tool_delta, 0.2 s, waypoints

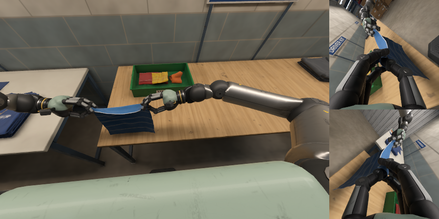R -84 398 297, -96 27 -9, -27 -79 55, 0, tips 0 -1 143, 23 -5 144, 0 12 150, -23 -5 144. L -322 401 280, 96 27 7, -18 79 -59, 0, tips 0 3 145, 23 3 144, 0 -12 149, -23 5 144. Base. Head -5 55. Camera 658, 0 82 57, 100 0 0

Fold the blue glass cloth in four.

R480492505501499498500t500508496i500500500m500484493r500500500 L480508506500500503500t500490494i500500500m500514495r500500500 B500500500
